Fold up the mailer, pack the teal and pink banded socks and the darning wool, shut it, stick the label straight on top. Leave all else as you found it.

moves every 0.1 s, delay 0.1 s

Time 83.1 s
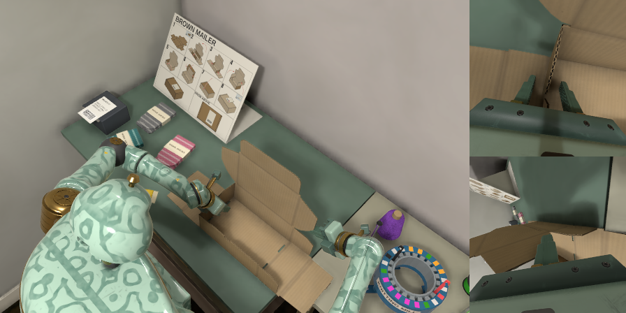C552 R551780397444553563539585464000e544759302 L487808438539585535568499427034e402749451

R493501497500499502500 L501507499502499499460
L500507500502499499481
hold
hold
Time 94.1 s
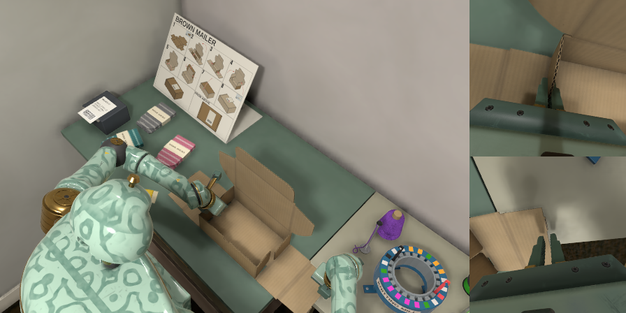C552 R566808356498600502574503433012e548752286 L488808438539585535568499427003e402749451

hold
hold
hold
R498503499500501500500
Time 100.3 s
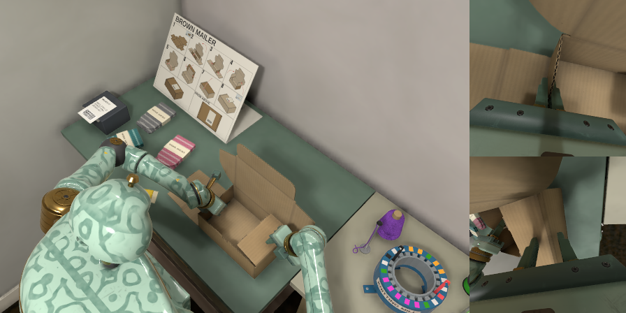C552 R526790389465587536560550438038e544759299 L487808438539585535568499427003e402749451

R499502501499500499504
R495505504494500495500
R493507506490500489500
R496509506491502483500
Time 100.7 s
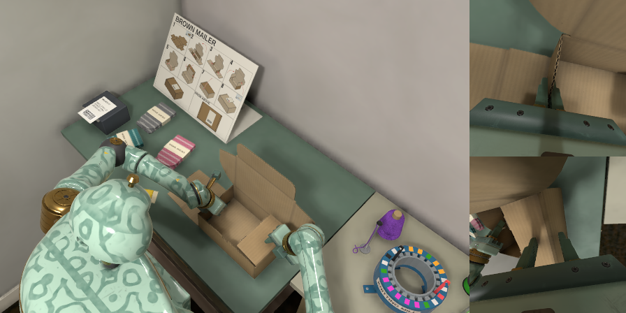C552 R524791390470590531563543436042e545757304 L487808438539585535568499427003e402749451

R501511505494504479494
R505513504498504477500
R508516505501504475488
R509518506504503476500
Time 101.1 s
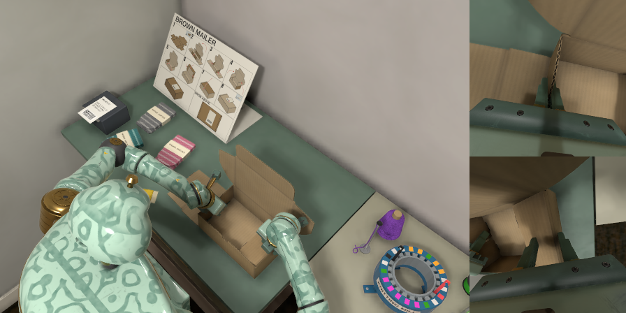C552 R525795391507596525569514429032e544756310 L487808438538585536569500428003e402749451

R508517506506502478490
R508514504508502480490
R507514504509501485490
R509516500506500491490
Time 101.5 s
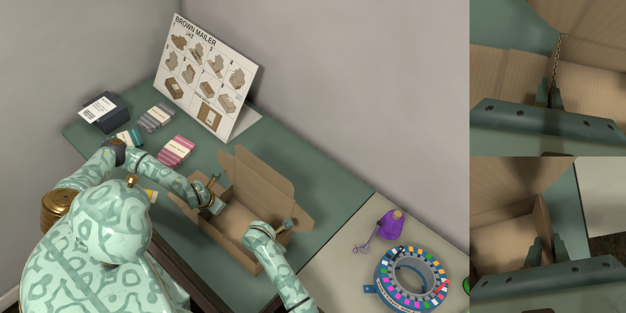C552 R528799392535587535570501428021e542760310 L487808439538585537570500428003e403749451

R509519498503500495490 L501506499501502499521
R508521499501501497491 L495499500501501499500
R505520500499501499493 L489488502502500499508
R502515500499501499495 L487468499502500498500e489484507
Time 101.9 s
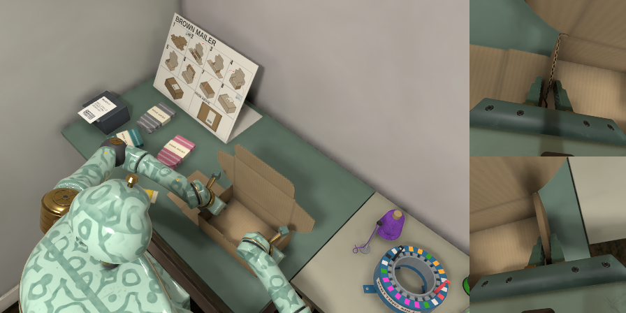C552 R530803392538584539570501429010e541763306 L485806439538585537569500428025e400748452

R501514499 L486452495500500499491e489474510
R501517499 L479459504494502501500
R501521499 L469476519489503503488
R501521499498501501509 L463496531487502507500
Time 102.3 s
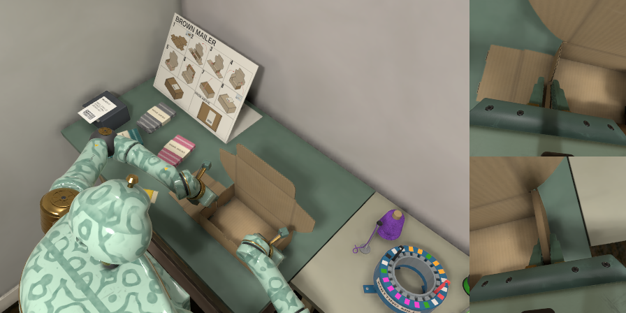C552 R530805392539583540570500429011e540764306 L475790441538588529568495427013e388737456

R501520499 L461511537487501511500
R502519500 L462520539488500514500
R503519500 L462524539488499516500
L461526540489499516500
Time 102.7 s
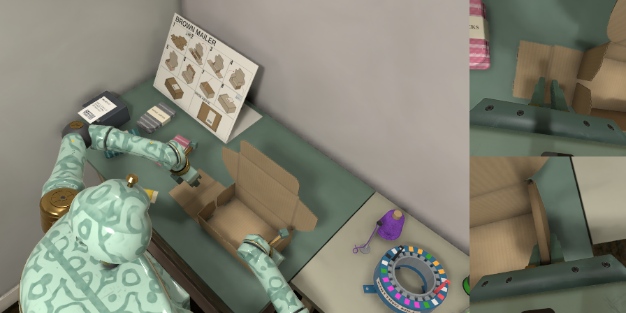C552 R529807392536586536570501429011e540764307 L457797458519597512569496427013e376734455

L464526538490500515500
L473525529494502513500
L483523520498504511500
L492514511499504507500
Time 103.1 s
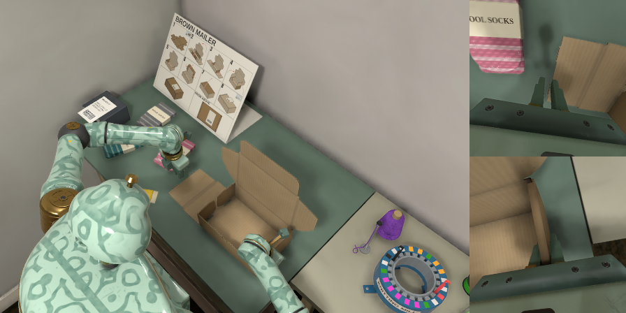C552 R529807392536586536570500429011e540764307 L446807470501600502568501426013e377736455

L499505504
hold
hold
hold
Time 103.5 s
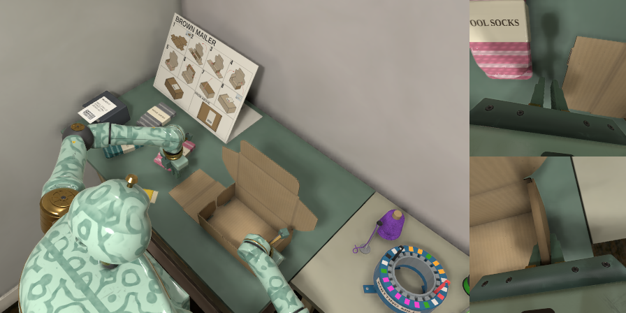C552 R529807392536586536570501429011e540764307 L444810472497600502566503425013e378736455

hold
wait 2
L502501502
hold
L502500501
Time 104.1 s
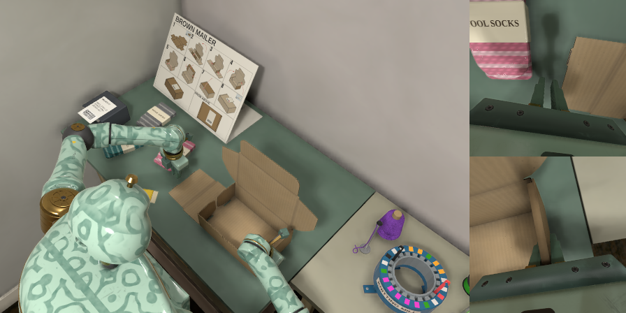C552 R529807392536586536570501429011e540764307 L444810472497600502566503425013e378736455

hold
R504515501502501497505 L503503501
R504510501 L506507502
R503508501 L507509503500499500500
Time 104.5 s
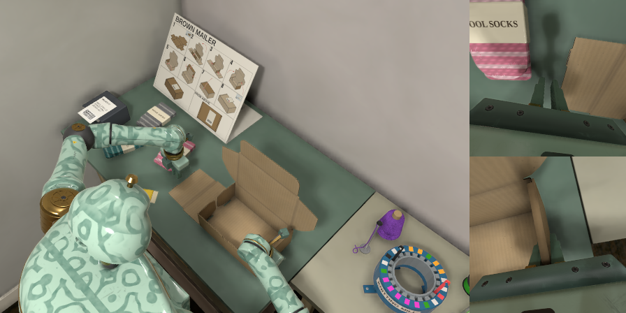C552 R529807392536586536570500429011e540764307 L446811472497600502566503425013e379737455

L507510503
L507507500
L506503498
L507503496
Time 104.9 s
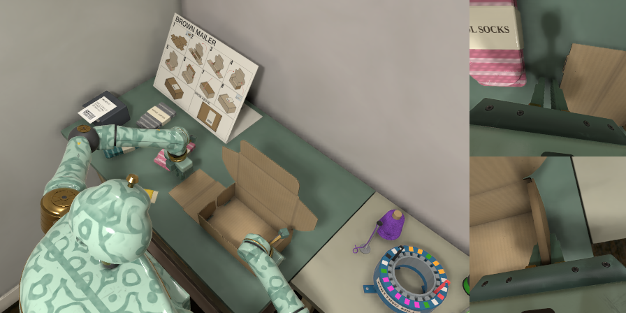C552 R529807392536586536570500429011e540764307 L448813472497600502566504425012e381738455

L508502495
L507502495
hold
hold
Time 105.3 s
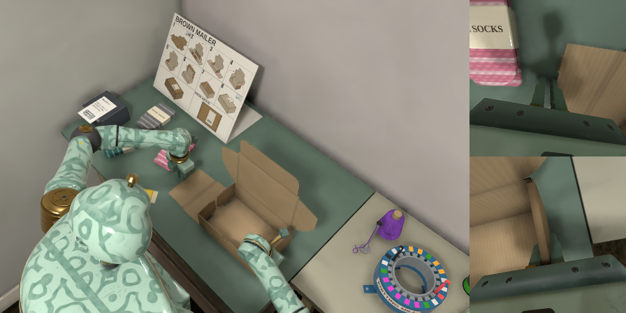C552 R529807392536586536570500429011e540764307 L449813471497600503566504425011e383739455

L504502497
L505500497501500498500
L505495497507501492500
L505488496512500487500
L506481492508494488500
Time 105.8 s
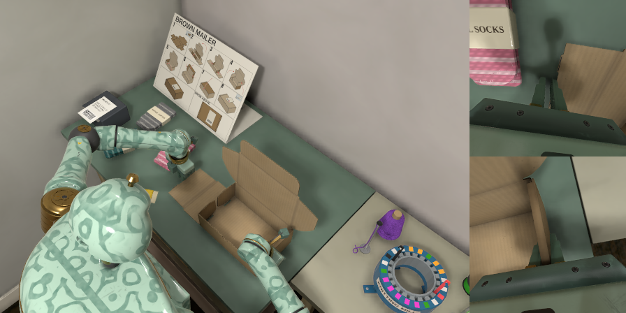C552 R529807392536586536570500429011e540764307 L450811471507599514567506426011e376738454

L508478490500490492500
L513476487491494497500
L518476484486500500500
L524479478483504499500
